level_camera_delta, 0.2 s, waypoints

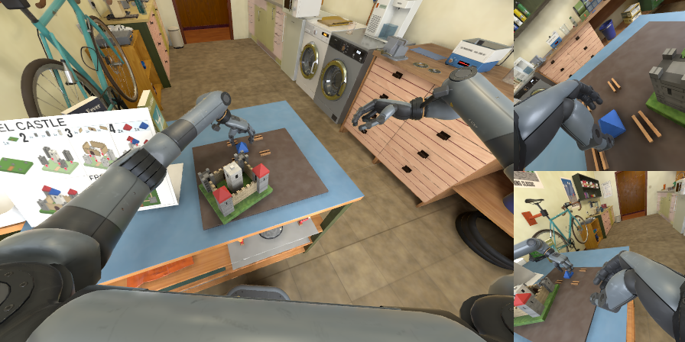R 351 357 490, -75 61 -23, -30 -1 95, 16, tips 17 30 123, 25 63 124, 6 63 125, -13 40 67. L -69 530 593, 1 100 0, -96 1 -30, 64, tips 17 -7 123, 27 -87 124, 6 -87 125, -13 -40 67. Base. Head 3 52. Camera 591, 0 78 62, 100 0 0

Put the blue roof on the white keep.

R500500500500500500501t500500500i500501500m500500500r500501500 L500501500500500500501t500500500i500500500m500500500r500500500 B500500500
